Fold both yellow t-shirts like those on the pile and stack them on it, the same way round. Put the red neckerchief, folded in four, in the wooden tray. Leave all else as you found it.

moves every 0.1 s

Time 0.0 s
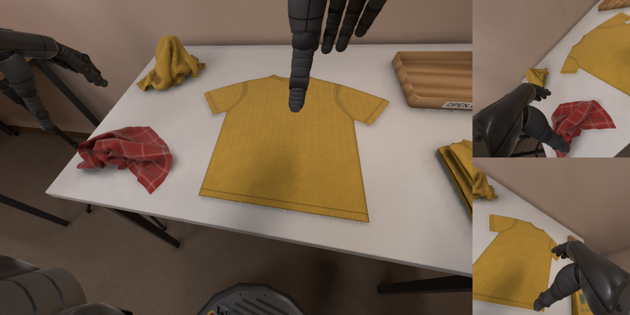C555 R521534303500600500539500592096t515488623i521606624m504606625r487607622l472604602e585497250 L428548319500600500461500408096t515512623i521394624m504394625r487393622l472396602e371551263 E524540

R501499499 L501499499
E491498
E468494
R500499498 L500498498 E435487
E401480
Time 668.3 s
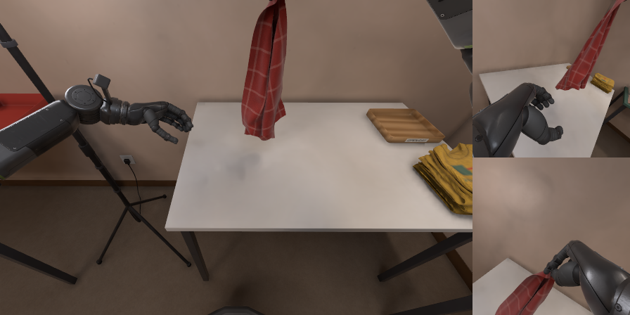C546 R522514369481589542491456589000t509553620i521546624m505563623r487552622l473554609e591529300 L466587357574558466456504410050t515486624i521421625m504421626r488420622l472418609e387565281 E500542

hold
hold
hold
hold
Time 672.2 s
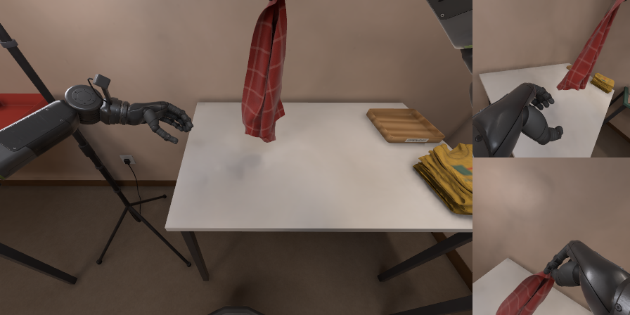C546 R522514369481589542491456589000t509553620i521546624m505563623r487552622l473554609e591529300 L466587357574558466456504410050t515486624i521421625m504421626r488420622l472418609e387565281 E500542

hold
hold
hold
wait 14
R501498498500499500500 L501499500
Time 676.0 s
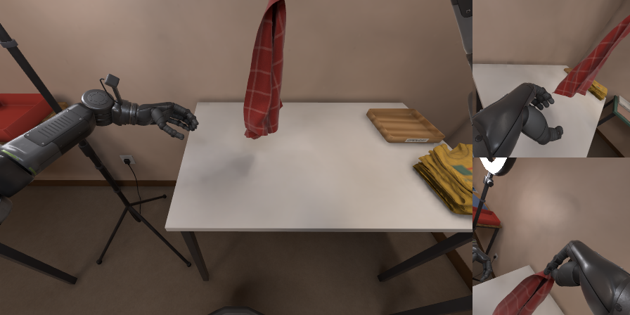C546 R523512369468590530450457575000t508553620i521544623m505564624r487552622l473554609e594534300 L469589363580544459456498410050t515486624i521421625m504421626r488420622l472418609e394570287 E500542

R501498499500492499500 L502501502498500498500
R501498499500492500500 L502501502498500498500
R501498498500493500500 L502501503
R502498499500493499500 L502500503499500498500
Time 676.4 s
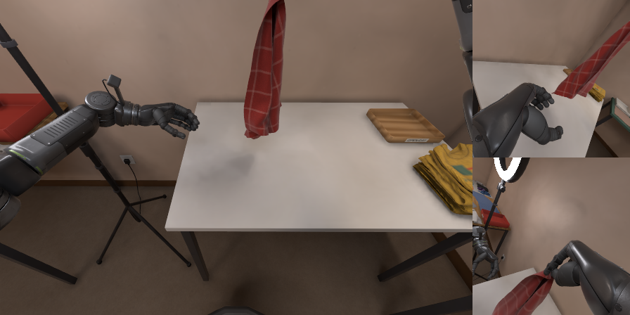C546 R523512369465590526442457569000t508553619i520543623m505564624r487552622l473554609e593535301 L469590365581541458456497410050t515486624i521421625m504421626r488420622l472418609e396571289 E500542

R501498499500492499500 L502500502498500498500
R502498499501492500500 L501501502498500498500
R502498499501493500500 L502501503
R502498499500493499500 L502500503499500499500
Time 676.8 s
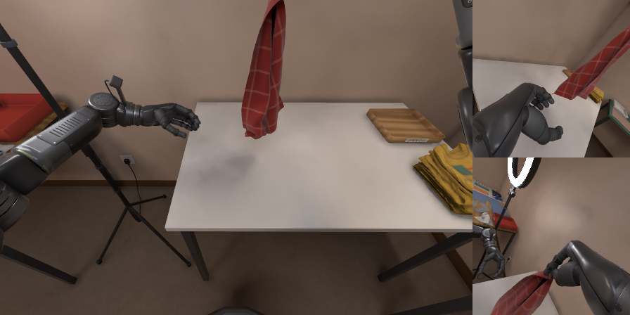C546 R524512369463590523434457562000t508553620i520543623m505565624r487552622l473554609e591535302 L470590366582538457455496411050t515486624i521421625m504421626r488420622l472418609e398572290 E500542

R501498499500493499500 L502500502498500498500e508506505
R501498499500492500500i498486492 L501500502498500498500e508507504
R501498499500492500500 L502501502498500498500
R502498499500493499500t511521487 L502500503498500498500
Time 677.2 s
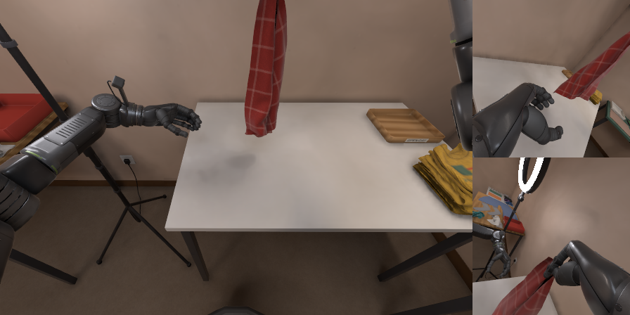C546 R524512369462591519428458555000t509559617i520538620m505567625r487552622l473554609e589534302 L470591368583535456455495411050t515486624i521421625m504421626r488420622l472418609e401574291 E500542

R502498498500493499500 L502501503
R501498498500493499500 L502500502499500499500
R501499499500494500500t511521486 L502500502499500499500
R501498499500496500500 L501500501499500499500
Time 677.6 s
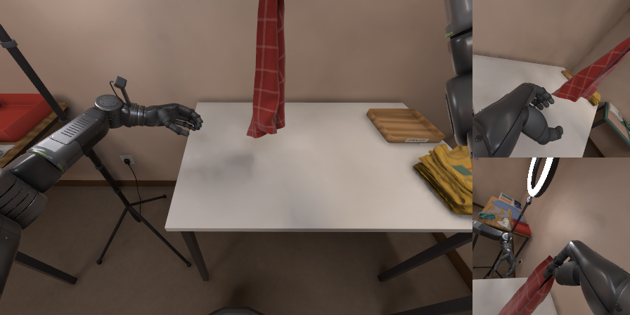C546 R524511369461591515422459548000t509559617i520538621m505567625r487552622l473554609e586532303 L471591369584532455455494411050t515486624i521421625m504421626r488420622l472418609e403575293 E500542

R501499499500497500500 L501500500499500499500
hold
R501499499
hold
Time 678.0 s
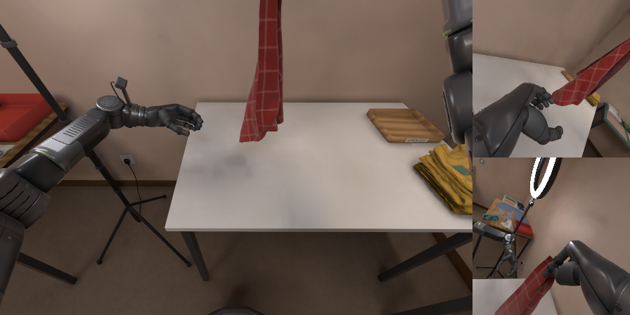C546 R524511369461591514421459546000t509559617i520538621m505567625r487552622l473554609e585532303 L471592369584531455455493411050t515486624i521421625m504421626r488420622l472418609e403575293 E500542

hold
hold
hold
hold
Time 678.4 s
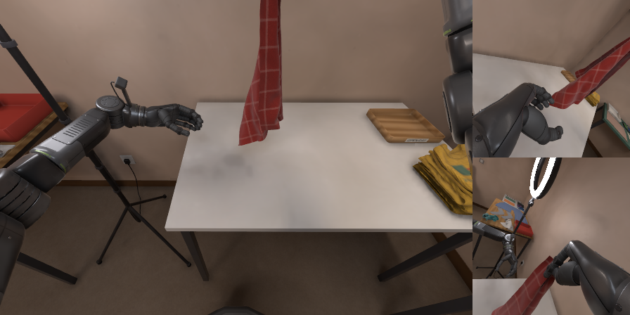C546 R524511369461591514421459546000t509559617i520538620m505567625r487552622l473554609e585532303 L471592369584531455455493411050t515486624i521421625m504421626r488420622l472418609e403575293 E500542

hold
hold
hold
hold
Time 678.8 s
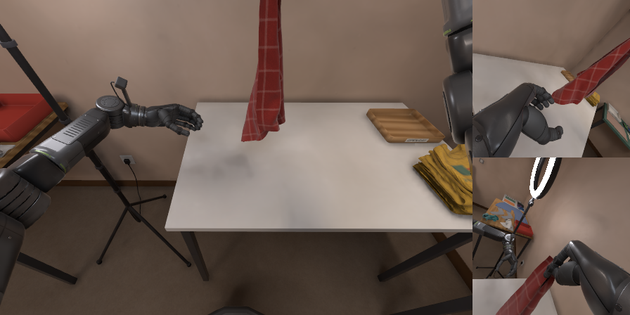C546 R524511369461591514421459546000t509559617i520538620m505567625r487552622l473554609e585532303 L471592369584531455455493411050t515486624i521421625m504421626r488420622l472418609e403575293 E500542

hold
hold
hold
hold
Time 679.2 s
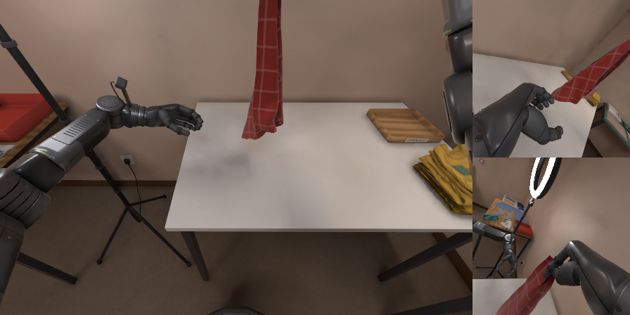C546 R524511369461591514421459546000t509559617i520537620m505567625r487552622l473554609e585532303 L471592369584531455455493411050t515486624i521421625m504421626r488420622l472418609e403575293 E500542

hold
hold
hold
hold
